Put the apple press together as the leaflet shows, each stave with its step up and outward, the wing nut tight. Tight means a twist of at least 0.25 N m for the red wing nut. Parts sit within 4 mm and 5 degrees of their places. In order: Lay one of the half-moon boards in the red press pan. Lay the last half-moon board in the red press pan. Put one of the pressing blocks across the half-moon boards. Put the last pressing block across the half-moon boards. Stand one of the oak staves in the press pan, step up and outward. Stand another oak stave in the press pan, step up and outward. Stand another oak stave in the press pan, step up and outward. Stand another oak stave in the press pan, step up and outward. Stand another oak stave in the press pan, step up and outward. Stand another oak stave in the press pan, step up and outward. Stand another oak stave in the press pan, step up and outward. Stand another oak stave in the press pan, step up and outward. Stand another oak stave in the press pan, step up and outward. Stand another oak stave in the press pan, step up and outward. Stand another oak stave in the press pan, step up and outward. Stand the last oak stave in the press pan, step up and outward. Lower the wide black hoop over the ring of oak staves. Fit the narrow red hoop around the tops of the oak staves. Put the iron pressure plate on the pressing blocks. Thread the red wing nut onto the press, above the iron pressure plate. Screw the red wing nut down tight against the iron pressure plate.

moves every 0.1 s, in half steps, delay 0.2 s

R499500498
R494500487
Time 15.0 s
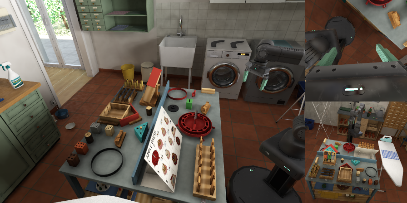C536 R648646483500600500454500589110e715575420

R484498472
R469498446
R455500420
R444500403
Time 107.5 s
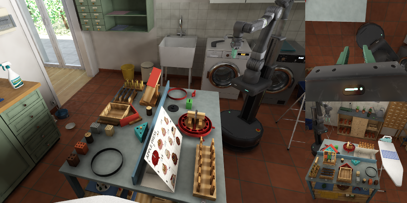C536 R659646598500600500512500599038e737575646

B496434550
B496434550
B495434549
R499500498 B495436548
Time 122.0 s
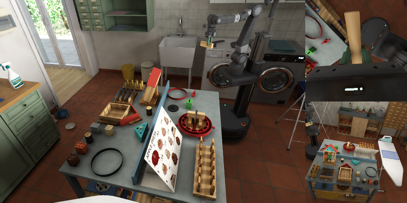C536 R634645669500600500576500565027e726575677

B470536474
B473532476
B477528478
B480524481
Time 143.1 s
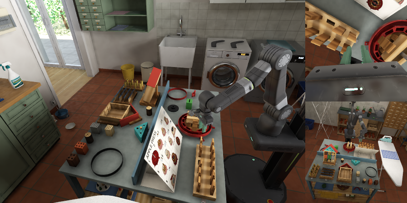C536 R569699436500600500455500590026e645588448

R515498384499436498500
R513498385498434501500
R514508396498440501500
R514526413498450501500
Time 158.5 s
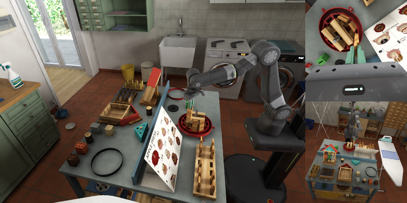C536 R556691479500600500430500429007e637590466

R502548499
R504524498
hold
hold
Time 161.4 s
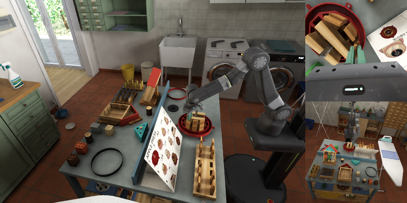C536 R556709478500600500430500429007e629595466

R502504499
hold
hold
R502500499500500500511
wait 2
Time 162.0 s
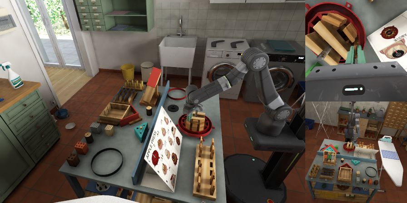C536 R556710478500600500430500429007e629596465

hold
hold
hold
R503488501
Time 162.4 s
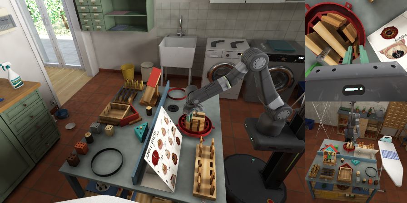C536 R556711478500600500430500429018e629596465

R503470501
R502452486500506500500
R503442461500514500500
R505452431500524500508
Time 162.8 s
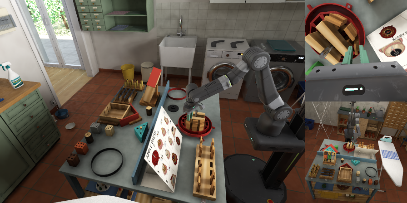C536 R556705477500600500428500430018e632594465

R508478405500534500500
R506496388500542500500
R506500384500544500500
R508500383500544500500
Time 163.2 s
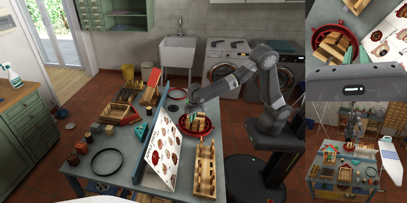C536 R557699457500600500413500450026e636591457

R508498383498544501500
R508498383498544501500
R508498383499544498500
R508500383499542498500
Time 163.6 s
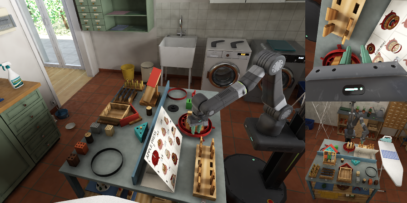C536 R558699431499600501402500482026e637593446

R506500384498542501500
R507508395498540501500
R508524410498534501500
R506538439498524501500
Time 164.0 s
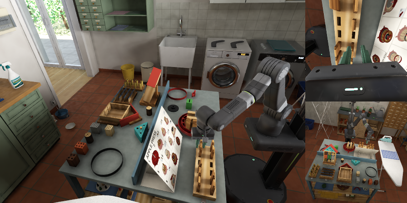C536 R559700405500600501401500514026e636598434

R503540474498512501500
R503530496
R504514503
hold
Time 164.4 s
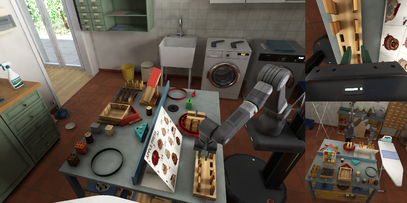C536 R560708397500600500403500526026e633602428

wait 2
R501498502
R499508503
R498526505
R501536506
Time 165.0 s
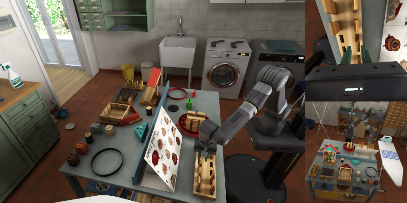C536 R560709397500600500403500525026e633603428

R502534504500500500500
R501524502
R501512502
R504504503500500500474
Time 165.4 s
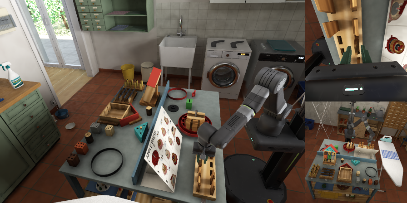C536 R559716397500600500403500525026e630605426

hold
hold
hold
hold
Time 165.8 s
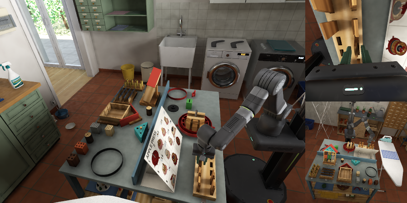C536 R559718397500600500403500525011e630606426

hold
R501486502
R501468502
R503442501
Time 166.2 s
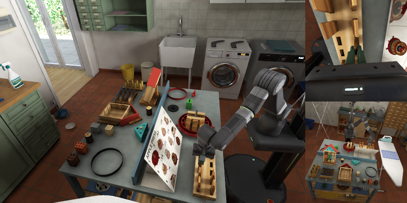C536 R559717397500600500403500525007e630605426

R503412501
R503396501
R501392502
R502392504
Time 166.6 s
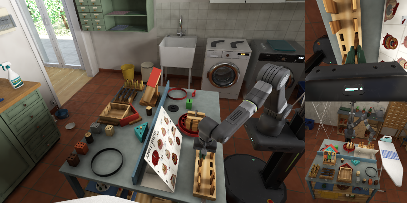C536 R559699397500600500403500525007e636599430

R501392506
R499406530500494500500
R495430567500488500500
R492456599500484500500
